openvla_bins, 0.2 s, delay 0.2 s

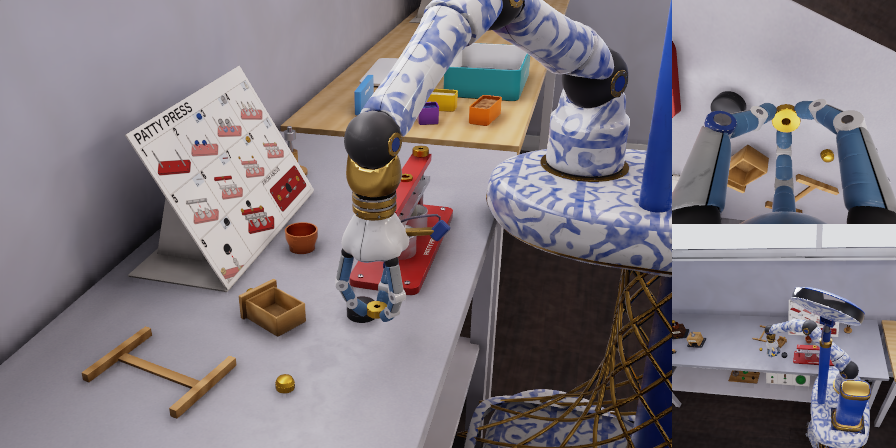R 59 116 1105, 4 90 44, -47 41 -78, 23, tips 0 -18 147, 19 11 146, -17 10 147. Base. Camera 669, -3 -89 -45

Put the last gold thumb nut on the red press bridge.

132 99 142 125 69 98 15 128 128 128 128 128 128 128 128 128 128 128 128
